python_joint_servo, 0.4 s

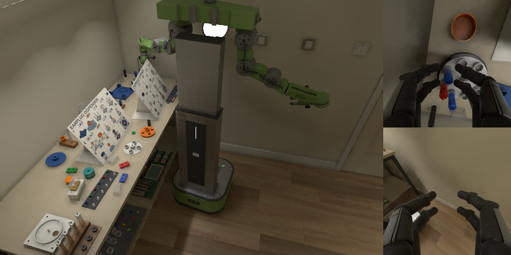R joints 88 7 53 20 108 -148 30, 264 -546 155, 67 51 -54, 60 -80 0, 40, tips 18 -28 147, 18 28 146, -18 28 146, -18 -28 147. L joints 58 35 26 22 30 -99 -8, 379 669 85, 0 0 -100, -95 -33 0, 28, tips 18 22 146, 18 -21 146, -18 -22 147, -18 22 147. Torso joints 816. Base. Camera -1353 -460 1150, 71 29 -64, 37 -93 -1
right.servo_j([1.541, 0.119, 0.923, 0.346, 1.884, -2.576, 0.522])
right.gripper.move(0.040)
right.move_thumb(0.018, -0.028, 0.147)
right.move_index(0.018, 0.028, 0.146)
right.move_middle(-0.018, 0.028, 0.146)
right.move_ring(-0.018, -0.028, 0.147)
left.servo_j([1.006, 0.610, 0.447, 0.385, 0.529, -1.735, -0.141])
left.gripper.move(0.028)
left.move_thumb(0.018, 0.022, 0.146)
left.move_index(0.018, -0.021, 0.146)
left.move_middle(-0.018, -0.022, 0.147)
left.move_ring(-0.018, 0.022, 0.147)
torso.move(0.816)
base.move(0.000, 0.000, 0.000)

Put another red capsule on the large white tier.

right.servo_j([1.541, 0.126, 0.903, 0.353, 1.875, -2.567, 0.510])
right.move_index(0.018, 0.029, 0.146)
right.move_ring(-0.018, -0.028, 0.146)
left.servo_j([1.006, 0.613, 0.444, 0.375, 0.524, -1.723, -0.146])
left.move_index(0.018, -0.022, 0.146)
torso.move(0.819)
